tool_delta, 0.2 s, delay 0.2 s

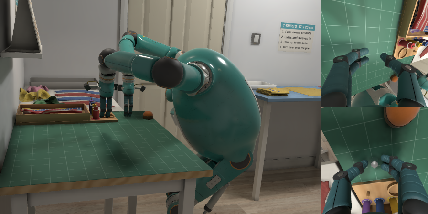R -138 391 1595, 0 100 0, 20 0 -98, 29, tips 0 -24 146, 12 22 147, -12 23 146. L -207 321 1306, -13 92 38, -29 -40 87, 26, tips 0 22 145, 12 -21 146, -12 -21 146. Base. Camera 412, 1 22 98, 100 -6 0

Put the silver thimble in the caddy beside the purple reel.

R500500500500500500489t500506499i500495500m500496500 L500500500500500500501t500500500i500500500m500501500 B500500500
